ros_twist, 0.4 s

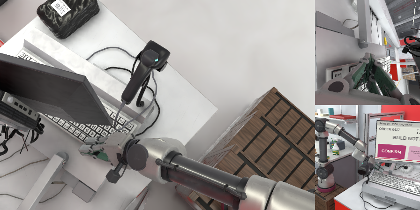R 479 -567 70, 48 -70 -53, -25 -69 68, 0. Camera 407 -380 898, -17 -16 -97, -70 72 0

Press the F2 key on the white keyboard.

twist: {linear: {x: -0.012, y: 0.012, z: 0.014}, angular: {x: 0.00, y: 0.00, z: 0.00}}
gripper: {position: 0.000}
